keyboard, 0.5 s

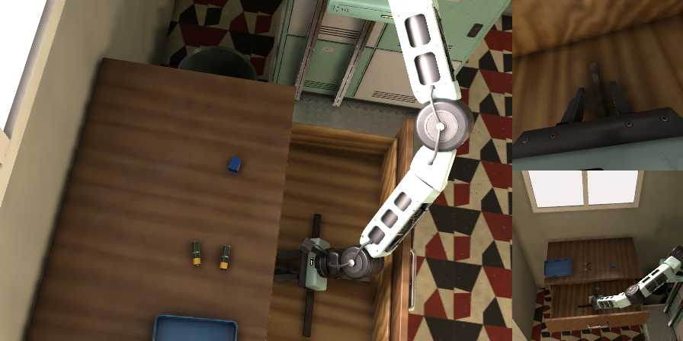R 165 1391 321, -71 70 9, 13 0 99, 42. Camera 1946, 7 92 38, 100 -8 0

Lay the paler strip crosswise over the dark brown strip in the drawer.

> d4 r37
